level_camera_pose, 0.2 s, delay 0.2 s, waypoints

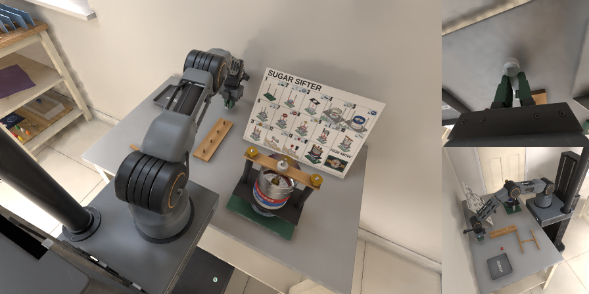R 75 695 811, 1 100 0, 84 0 -54, 15. Base. Camera 741, 4 78 62, 100 -5 0
R519674453501600500584500446015 B500500500

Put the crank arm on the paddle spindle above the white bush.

R519669443501600500591500458000
